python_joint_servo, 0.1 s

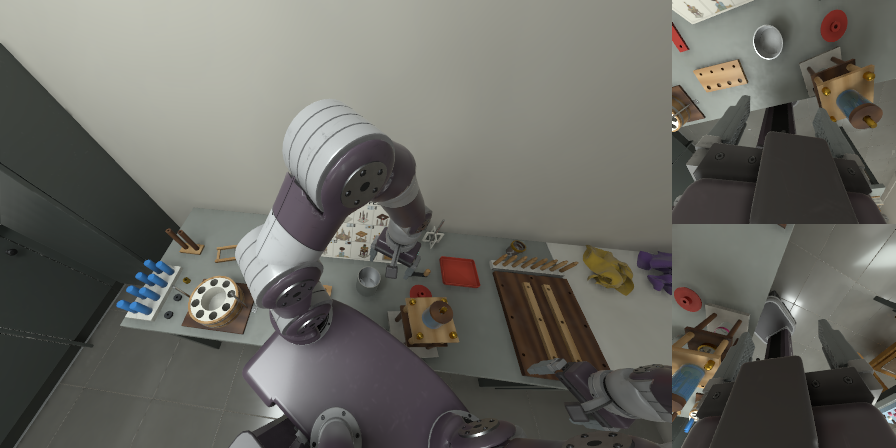R joints 34 11 32 114 0 23 -11, 308 -354 316, -1 1 -100, -39 -92 0, 92. L joints -18 -1 24 126 1 32 24, 310 102 387, 0 -1 -100, 12 -99 1, 91. Torso joints 886. Base. Head 39 54. Camera -2 44 972, 45 36 -81, 63 -78 0
right.servo_j([0.588, 0.189, 0.567, 1.997, 0.004, 0.396, -0.194])
right.gripper.move(0.092)
left.servo_j([-0.322, -0.026, 0.416, 2.191, 0.020, 0.553, 0.421])
left.gripper.move(0.091)
torso.move(0.886)
base.move(0.000, 0.000, 0.000)
head.move(0.676, 0.951)

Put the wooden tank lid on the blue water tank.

right.servo_j([0.587, 0.188, 0.567, 1.997, 0.001, 0.395, -0.190])
left.servo_j([-0.124, -0.049, 0.434, 2.229, -0.004, 0.523, 0.332])
left.gripper.move(0.092)
head.move(0.674, 0.952)
